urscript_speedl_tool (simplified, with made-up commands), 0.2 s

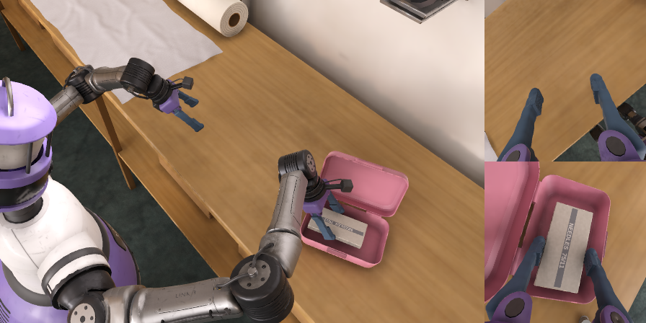R 237 917 494, 52 82 -23, -41 0 -91, 68. L -132 834 793, 60 79 13, 21 0 -98, 82. Camera 970, 0 80 60, 100 0 0

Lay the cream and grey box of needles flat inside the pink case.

right: speedl(in_tool([-0.047, -0.003, 0.069, 0.00, 0.00, 0.00]), a=5)
right: rq_move(93)
left: speedl(in_tool([0.000, 0.000, 0.000, 0.00, 0.00, 0.00]), a=5)
left: rq_move(45)
